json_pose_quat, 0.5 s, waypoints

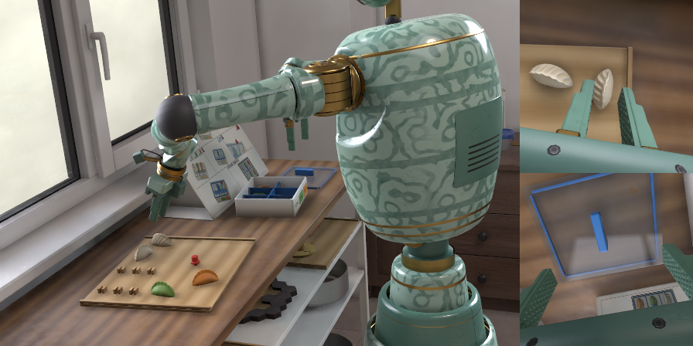R 588 -166 124, 0 0 -100, -43 90 0, 110. L 506 416 93, 40 15 -91, 37 -93 1, 26. Base. Camera -992 1359 740, 72 -62 -31, -67 -74 -9
{"right": {"position": [0.588, -0.166, 0.124], "rotation": [0.001, -0.219, 0.976, -0.002], "gripper": 0.110}, "left": {"position": [0.506, 0.416, 0.093], "rotation": [0.037, -0.959, -0.182, -0.214], "gripper": 0.026}, "base": [0.000, 0.000, 0.000]}

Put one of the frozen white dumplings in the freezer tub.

{"left": {"position": [0.506, 0.416, 0.088], "rotation": [0.038, -0.959, -0.183, -0.215]}}
